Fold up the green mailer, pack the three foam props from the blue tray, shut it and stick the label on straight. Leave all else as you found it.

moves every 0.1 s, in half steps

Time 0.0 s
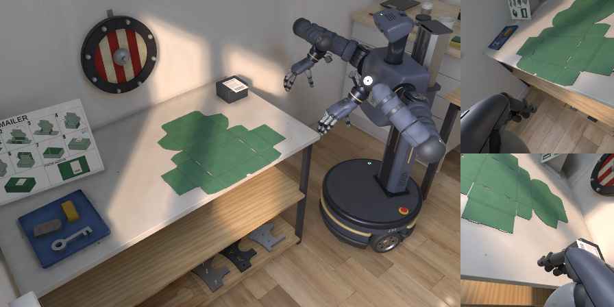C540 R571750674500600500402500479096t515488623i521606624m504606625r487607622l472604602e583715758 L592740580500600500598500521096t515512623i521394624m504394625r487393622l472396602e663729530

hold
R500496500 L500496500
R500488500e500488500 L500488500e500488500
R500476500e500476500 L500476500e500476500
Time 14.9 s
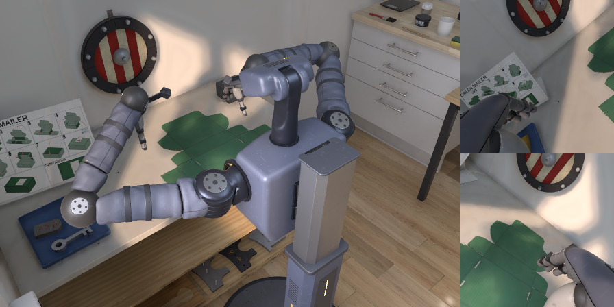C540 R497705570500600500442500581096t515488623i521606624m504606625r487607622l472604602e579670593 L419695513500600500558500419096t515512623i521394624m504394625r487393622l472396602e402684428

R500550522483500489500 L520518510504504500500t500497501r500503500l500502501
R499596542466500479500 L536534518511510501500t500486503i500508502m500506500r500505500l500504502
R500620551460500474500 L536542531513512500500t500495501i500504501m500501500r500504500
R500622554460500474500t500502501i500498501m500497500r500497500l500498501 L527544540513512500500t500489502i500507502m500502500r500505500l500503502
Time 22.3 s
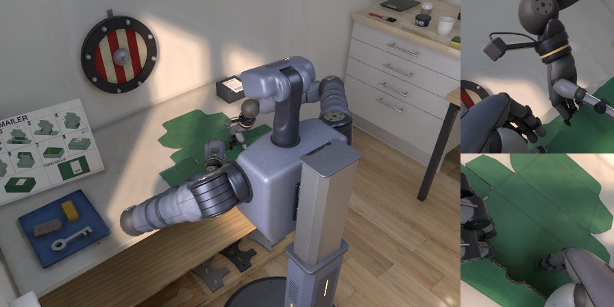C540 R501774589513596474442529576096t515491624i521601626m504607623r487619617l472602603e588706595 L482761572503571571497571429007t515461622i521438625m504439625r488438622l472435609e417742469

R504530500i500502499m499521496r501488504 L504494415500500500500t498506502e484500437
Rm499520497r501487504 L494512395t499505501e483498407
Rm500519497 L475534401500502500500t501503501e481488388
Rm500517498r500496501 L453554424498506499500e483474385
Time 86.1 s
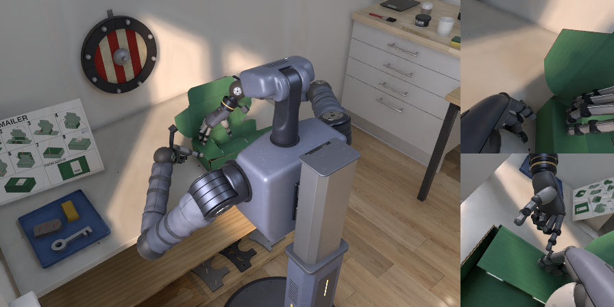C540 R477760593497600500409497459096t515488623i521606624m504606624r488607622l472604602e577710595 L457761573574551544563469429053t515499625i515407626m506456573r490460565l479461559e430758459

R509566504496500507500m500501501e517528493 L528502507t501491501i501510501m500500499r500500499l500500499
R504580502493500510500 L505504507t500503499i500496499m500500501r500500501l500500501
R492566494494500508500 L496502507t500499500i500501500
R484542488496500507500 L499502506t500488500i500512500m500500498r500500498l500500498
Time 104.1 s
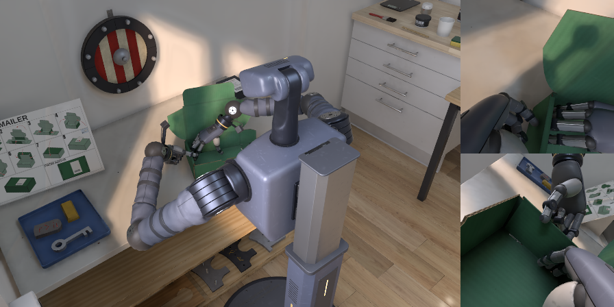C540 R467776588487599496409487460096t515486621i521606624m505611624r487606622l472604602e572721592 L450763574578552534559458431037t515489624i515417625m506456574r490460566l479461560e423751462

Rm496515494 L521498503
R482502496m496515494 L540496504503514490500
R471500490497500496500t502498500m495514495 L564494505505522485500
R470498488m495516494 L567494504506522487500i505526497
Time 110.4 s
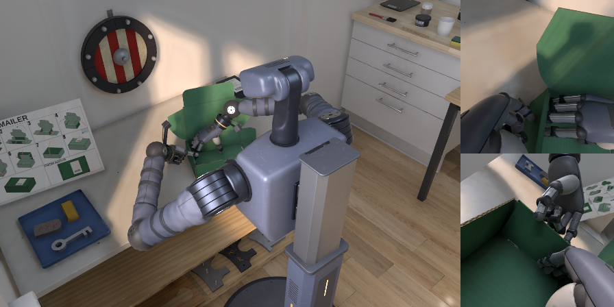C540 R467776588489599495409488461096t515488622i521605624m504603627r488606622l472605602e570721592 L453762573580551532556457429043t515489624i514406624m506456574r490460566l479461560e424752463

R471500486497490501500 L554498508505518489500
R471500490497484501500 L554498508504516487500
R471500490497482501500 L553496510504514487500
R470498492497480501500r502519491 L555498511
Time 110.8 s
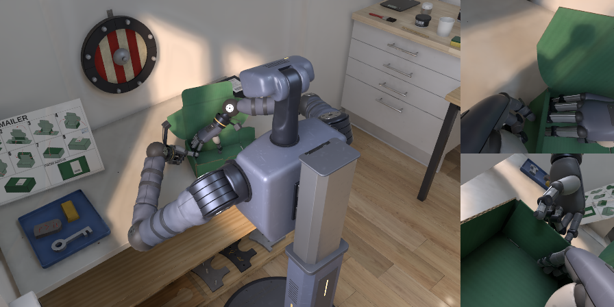C540 R466776589490599495411488455096t517489622i521605624m504603626r487607622l472605602e568722592 L452762573579550534558456431043t515489624i514406624m506456574r490460566l479461560e424752462

R473500491497478501500 L555498511505516489500
R473500491497480501500t498503501 L555498511503514488500
R473500491497480501500t497503501r502519492 L554498513504514487500
R472500489497480501500 L554498513506516487500
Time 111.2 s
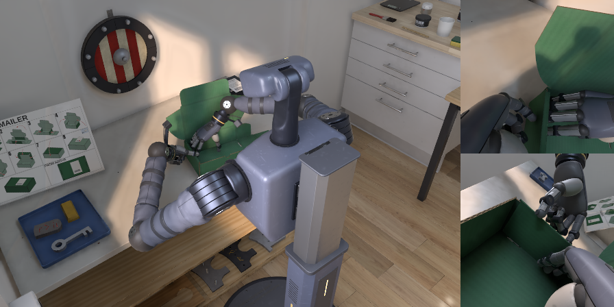C540 R466776591490599494417488445096t518490623i521605624m504604626r488607621l472605602e565723591 L453762574578550537560456433042t515489624i515408624m506456574r490460566l479461560e425753462

R472500484t496503500 L552498512505516489500
R473500482 L552496512
hold
Rt496504501
Rt495504501
hold
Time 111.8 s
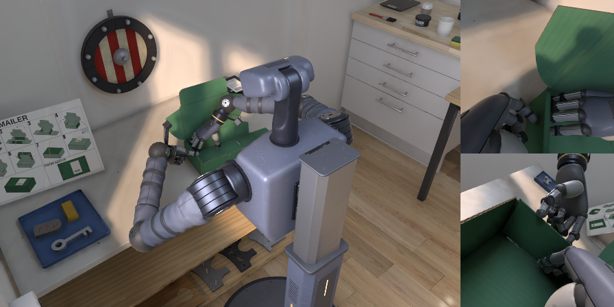C540 R466776592490599493419488442096t517490623i521605624m504604626r488607621l472605602e564723591 L453762574578550537560455434041t515489624i516410625m506456574r490460566l479461560e425753462

Rr501518492
Rt494504500m493532486
Rt494503500
Rm492532486
Rt495504501 Lt499499500
Li505539494
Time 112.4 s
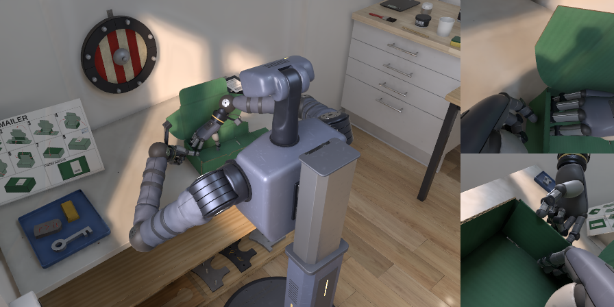C540 R466776592490599493419488442096t516490623i521605624m504604626r488607621l472605602e564723591 L453762574578550537560455434041t515489624i516410625m506456574r490460566l479461560e425753462

R474500481498494499500t494504500r500518492
hold
Rt496503500r500517493
hold
Li507538495
Rt498503501 Lt500499500
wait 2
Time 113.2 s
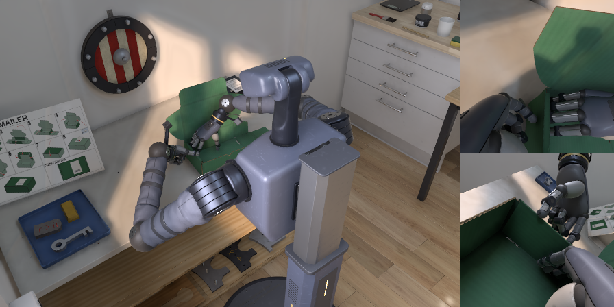C540 R466776592490599493420488441096t514491623i521605624m504604626r488607622l472605602e563723591 L453762574578550537560455434040t515489624i515411624m506456574r490460566l479461560e425753462

Rt499503500
Rt499502500
Lt501499500
Rt500502500r499516493
Rm491532486 Lt501499500
hold
Lt499500500
Rt501502501
hold
hold
Rr499516493
Rt501501500
Rt502501500 Lt499501500
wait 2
Li506537495
Rr499515494
Rt502501501
Rt503501501
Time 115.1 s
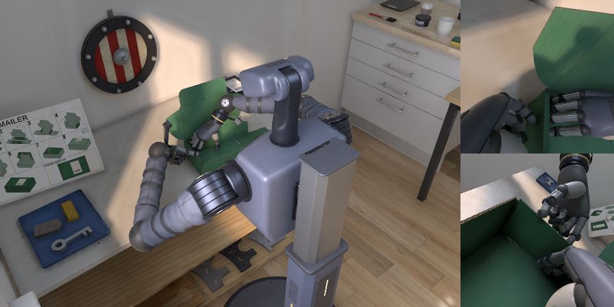C540 R466776592490599493420488441096t514491623i521605624m504604626r488607622l472605602e563723591 L453762574578550537560456434040t515489624i514411624m506456574r490460566l479461560e425753462

Rr498515494
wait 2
Rt503501500
Li507537495
R474500481t504501500 L551500509510518494500
R476500481 L551510505521518503500
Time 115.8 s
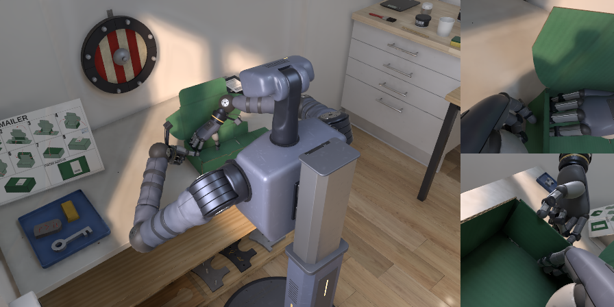C540 R466776592490599493420488441096t515491623i521605624m504604626r488607622l472605602e563723591 L453763574577551538561459432041t516490624i514412624m506456574r490460566l479461560e425753462

R477502482 L550520502531520510500t500499500
L548526501533520514500
R478500485 L546526502531518513500t492497500
R480500486m491531486 L546526502526518510500t487496500i508534495
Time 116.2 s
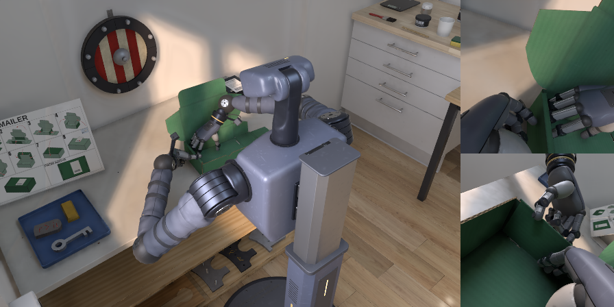C540 R466777592492599494421490440096t515491623i521605624m503605626r487608622l472605602e562723591 L453766573570553547564482425042t532492624i514414625m506456574r490460566l479461560e428757454

L544528501522518511500t484495501
R481500489 L543530503520516510500t476494500
R481502489t505500501r499513494 L543532503518516509500t471494501
Rm492530487 Lt466494501
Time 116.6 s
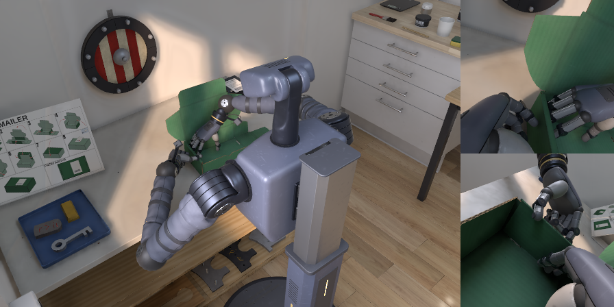C540 R466777592492600494421490440096t514492623i521605624m503605626r487608621l472605602e562723591 L453767572567552553565494424038t540489622i515417625m506456574r490460566l479461560e431760450

Lt462494500i507530495
Rt506500500m493530487 L541530507t459495499
L541530507505518504500t456494499
Rr500512495 Lt455494499i507530496
Rm494529487 Li508529496
Rt506499500
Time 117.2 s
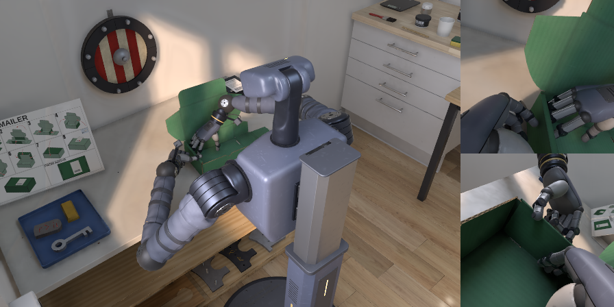C540 R466777592492600494421490440096t515492623i521605624m503605626r487608621l472605602e562723591 L453767572567552553565494424038t539490623i515418625m506456574r490460566l479461560e431760450

Rr500511496
hold
Rt507500500m494528487
Rm495528487
Rr500510496
Lt456494498
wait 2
Rt506501501r500510496
Rt505501501
Rr500509497
Li508528496
Rt505500500
Rt505500499m495530487
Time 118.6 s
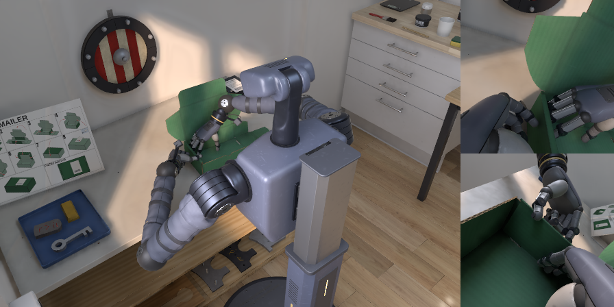C540 R466777592492600495420490440096t515492623i521605624m504605626r488608622l472605602e562723591 L453767572567552553565494425038t539490622i515418625m506456574r490460566l479461560e431760450

Lt456494499
Rt504500500r500508497
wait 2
Rr499508497
hold
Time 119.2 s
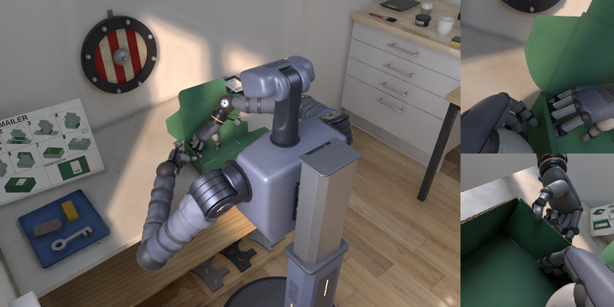C540 R466777592492600495420490440096t515491623i521605624m504604626r488608621l472605602e562723591 L453767572567552553565494424038t539490622i515418625m506456574r490460566l479461560e431760450

Rr499507497
Rm496530487
hold
hold
Rm496531487
hold
Rr499507498
Rr499506498
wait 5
Rr499505498 Lt456493498
Li508528497
hold
hold
Rm497531487
hold
hold
Li508527495
Rr499504499
hold
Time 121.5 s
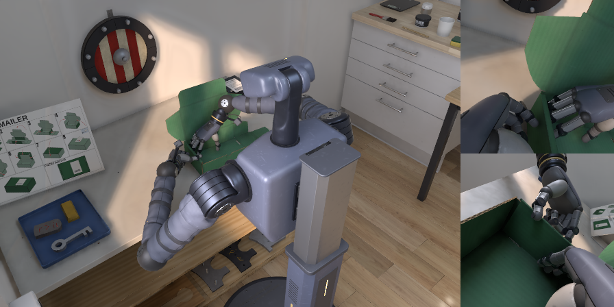C540 R466777592492600494420490440096t515491623i521605624m504605626r488608621l472605602e562723591 L453767572566552553566494425038t539490622i514418625m506456574r490460566l479461560e432760450

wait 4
Rm497530487
Rr499503499
L540534504508520506500
R485504490 L540538504514520511500
L538540503519518516500t456493499
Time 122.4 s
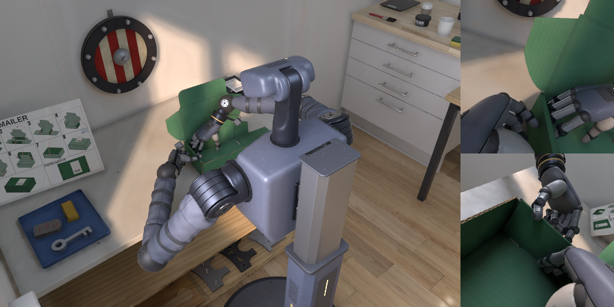C540 R466777592492600495420490440096t515491623i521605624m504605626r487608621l472605602e562723591 L453767572565552555565499424036t541489622i515420625m506456574r490460566l479461560e432760449

R487506491 L537544502520518519500
R488506492 L537546502514518516500
Rt504500500r499502499 L538546505t451497500i506519497
Rm498530487 Lt450498500i506518498
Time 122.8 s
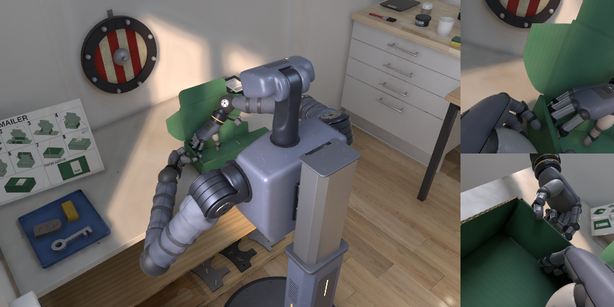C540 R466777592492600495420491440096t515492623i521605624m504605626r487608621l472605602e562723591 L453767572563551559565508424031t547486621i518424625m506456574r490460566l479461560e434762447

R487506491 Lt449499500i506517498
Lt448500500i505516499
Lt448501500i506515499
Rr500501500 Lt447502500i505513499
Lt447503500i505512499
Rm499530487 Lt447504500i505511500
Lt447505500i506509500
Li506508500
Rr501500500 Lt446506499i505507500
Lt446507499i505505500
Lt446508499i505504501
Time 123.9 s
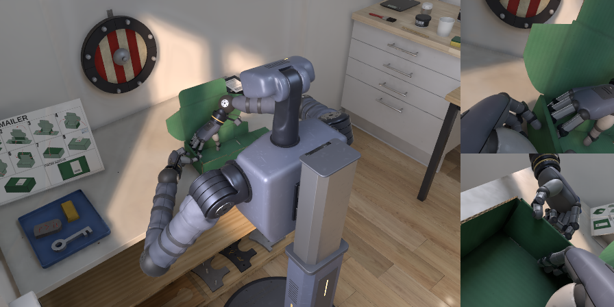C540 R466777592492600495420491440096t515492622i521605624m504605626r488608621l472605602e563723591 L453767572563551559565508424031t546486621i518424625m506456574r490460566l479461560e434762446

Rr500499500 Li505503501
Lt451510500i504501501
Lt450510500i505500502
Lt452511500i505499502
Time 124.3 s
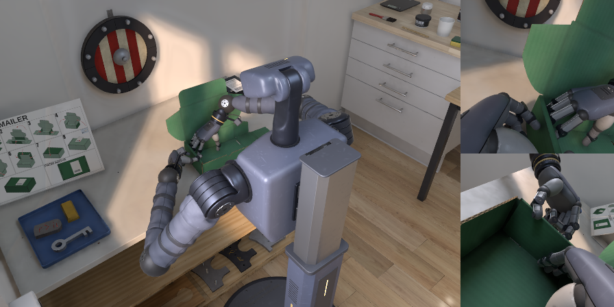C540 R466777592492600495420491440096t515492622i521605624m504605626r488607621l472605602e562723591 L453767572563551559565508424031t545486622i516424625m506456574r490460566l479461560e434762447

Lt450511499i505498502
Li505496501
Lt451512498i505495501
Rm500529487 Lt453513498i505494501
Li506494501
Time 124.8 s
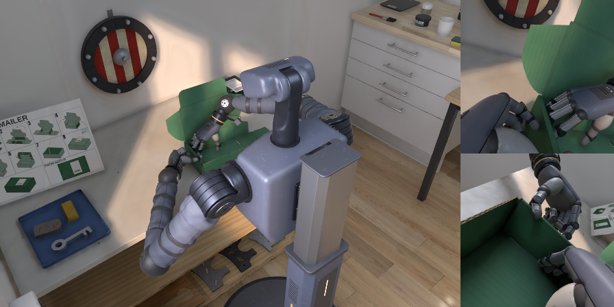C540 R466777592492600495420491441096t515492622i521605624m504605626r488607621l472605602e562723591 L453767571563550559564508424032t543486621i515423625m506456574r490460566l479461560e434762446

Li507493502
Lt454512498i507492502
L531550509504516511500t455511498
Rm500530487 L531554509507516512500t455510498i507491502
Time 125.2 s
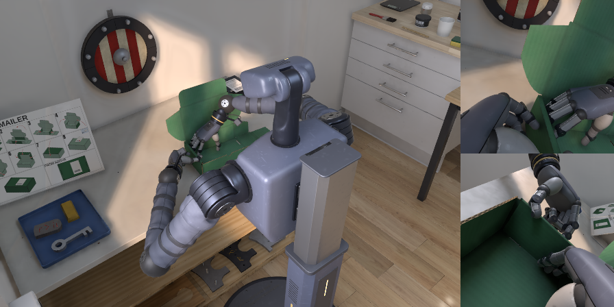C540 R466777592492600495420491441096t515491622i521605624m504605626r488607621l472605602e562723591 L453767571563550560564510424031t544486620i515422625m506456574r490460566l479461560e434762446

L530558508508516515500i507490501
L530562508508516515500i508488501
L529564505506514514500
Rm500531487 L530562506503514512500t449512500i507487501
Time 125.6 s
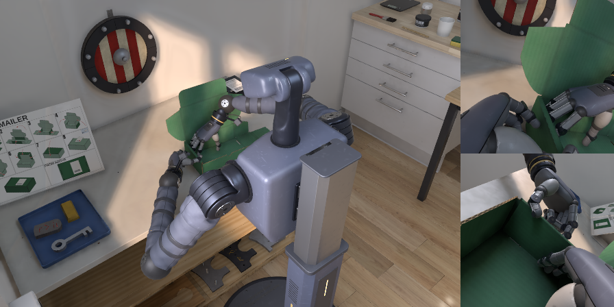C540 R466777592492600495420491441096t515492622i521605624m504605626r488607621l472605602e562723591 L453768571561549562563516424029t551482618i517421625m506456574r490460566l479461560e435762444

Li506487501
Li506487501
L529556510i505486501
Lt447514502
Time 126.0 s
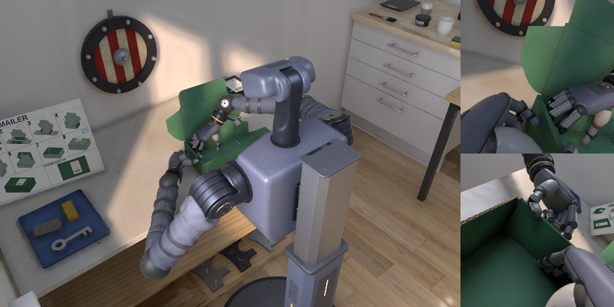C540 R466777592492600495420491441096t515492622i521605624m504605626r488607621l472605602e562723591 L453768571562549562563517424031t553482616i517414626m506456574r490460566l479461560e434762444

Li504490500
hold
Rm501530487 Li504495500
L527552509t443514503i503497500
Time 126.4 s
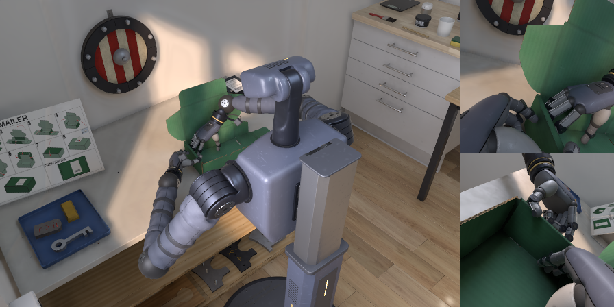C540 R466777592492600495420491441096t515492622i521605624m504605626r488607621l472605602e562723591 L453768571563549561562517423033t553481616i516411626m506456574r490460566l479461560e433761444

Lt441514502i503500499
Li503501500
Lt445514503i503502500
Rl500502499 Li503504501
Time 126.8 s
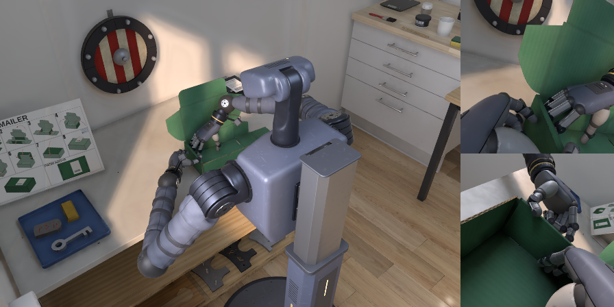C540 R466777592492600495420491441096t515492622i521605624m504605626r488607621l472605602e562723591 L453768571563549560561517423033t553482615i515411625m506456574r490460566l479461560e433761445

Li503505501
Rl500501500 Lt444514504i503506501
Rl500498501 Li503507501
Lt441513503i503508501
Lt444513504i503510501
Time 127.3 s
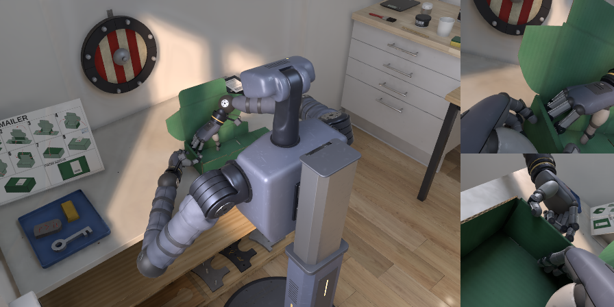C540 R466777592492600495420491441096t515492622i521605624m504605626r488607621l472603603e562723591 L453768571563548560561517423034t553483616i515412625m506456574r490460566l479461560e432761445

Lt444513503i503511501
Li503511501
R487506491 Li503512500
Rm500530487 Li504513500
Rl499504498 Li504514500
Li504515500
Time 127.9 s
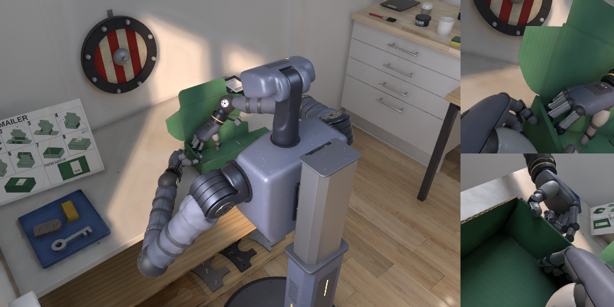C540 R466777592492600495420491441096t515492622i521605624m504605626r488607621l472603603e562723591 L453768572563549561561517423035t552484615i514413625m506456574r490460566l479461560e432761445

Rl499505497 Li504516500
Li504517500
hold
Li504518499
Li504519499
hold
Rl500501500 Li505520499
Li505521499
Rm499531487
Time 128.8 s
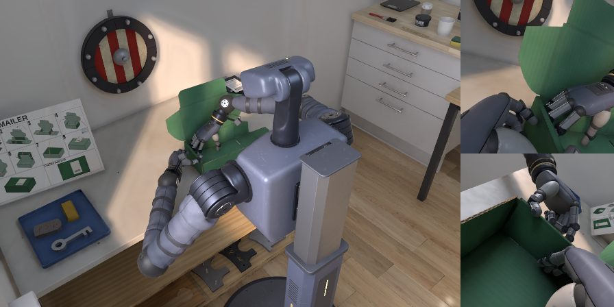C540 R466777592492600495420491441096t515492622i521605624m504605626r488607621l472606601e562723591 L453768572563549561562517423035t552485615i515414625m506456574r490460566l479461560e433761445

Rl500499501 Li504522498
Rl499500500 Li504523498
Rm499530487l500499500
Rl500499501 Li504524498
hold
Rl500498501 Li504525497
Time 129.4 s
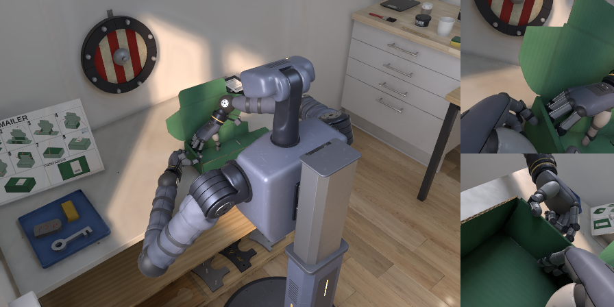C540 R466777592492600495420491440096t515492622i521605624m504606626r488607621l472603603e562723591 L453768572563549561562517423035t553486615i515415625m506456574r490460566l479461560e433761445

hold
Rm499529487l500499501 Li504526497
L530554502496508509500
R485506490l501499501 L531542504485508499500
R483504489l501500500 L534530508473510491500i504526496
Rl500501499 L536524509469512485500t449507502
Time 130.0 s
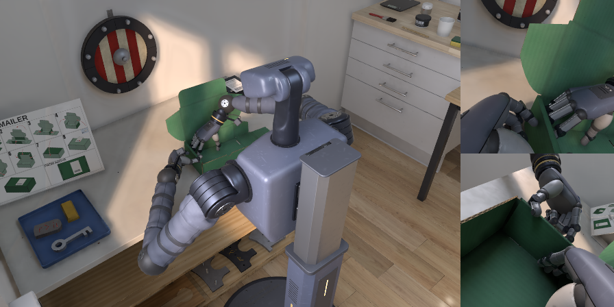C540 R466777592492600495420491441096t515491622i521605624m504605626r488607621l473603603e562723591 L453767572565550557563506423039t542491619i513417625m506456574r490460566l479461560e432761448

R481504489 L536518509470512483500t454505500
R480502486 L539512508471514481500
R480502486 L540508509474518481500t463500497i507525497
R477502484 L542508509482520482500t469498497
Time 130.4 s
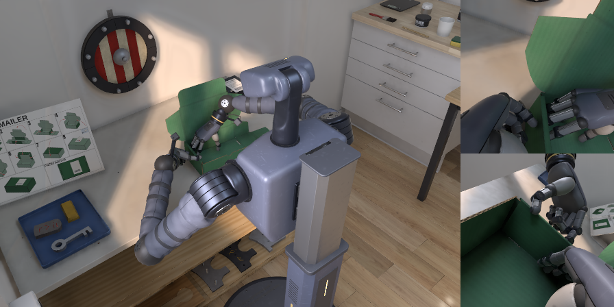C540 R466777592492600495420490441096t516491622i521605624m505604626r488606622l473601604e563723591 L453764573571552548564480426047t521499621i513417624m506456574r490460566l479461560e429758455

R475500483 L545510509490520488500t474496497i507526498
Rm497532487r499501500 L547512509496518494500t478494497
Rm496533487r499502500l498504498 Lt480493498
Lt482493498i508527497
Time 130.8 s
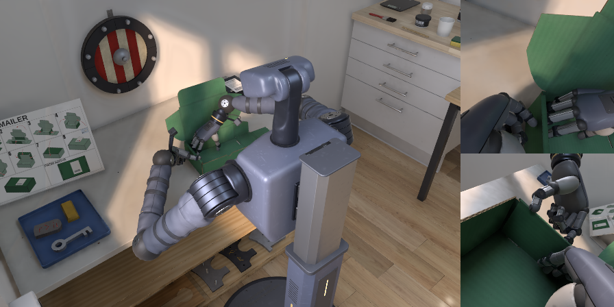C540 R466777592491599494420490441096t517490622i521605624m505602626r488605622l473602604e562723591 L453763573573552545564473428047t513498621i513416625m506456574r490460566l479461560e427756457

Rr499503499l497505497 Lt484493498i508528497
Rm495534487l498504498 Lt485493498
Rm495534486 Lt487492499
Rr499504499 Lt488491499i508530496
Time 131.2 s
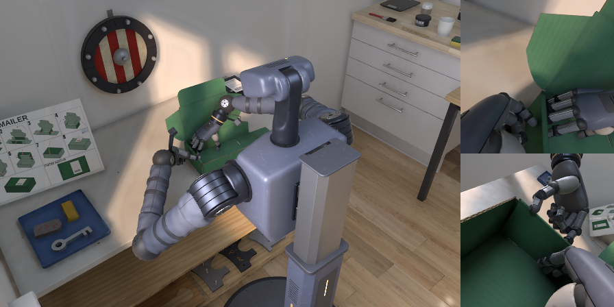C540 R466777592491599494420489441096t516490622i521605624m505603627r488605622l471606601e562723591 L453763573573552544563473428046t513497622i513415625m506456574r490460566l479461560e427756457

Lt491491499i509530496
Rm495533486r499504498l499501500 Lt492491499
Rm494533486r499504498 Lt492491499
Rr499505498 Lt493490500
Rl500501500 Lt493489500i507531496
